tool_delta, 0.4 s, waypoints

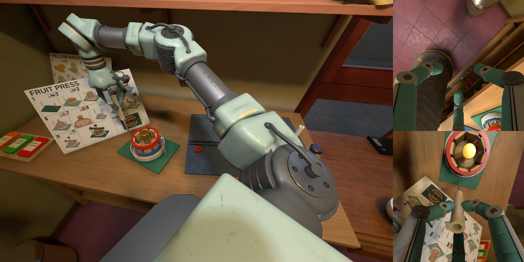R -318 346 479, 2 100 1, -68 2 -73, 13, tips 0 -16 146, 13 7 145, -12 7 145. L -530 365 -12, 0 100 0, -86 0 51, 60, tips 0 38 147, 33 -19 147, -33 -19 146. Base. Head -49 46. Camera 583, 0 72 69, 100 0 0

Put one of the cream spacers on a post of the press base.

R500502511501501500487t500520489i480485486m521483484 L501500500500500500499t500500500i500500500m500500500 B500500500
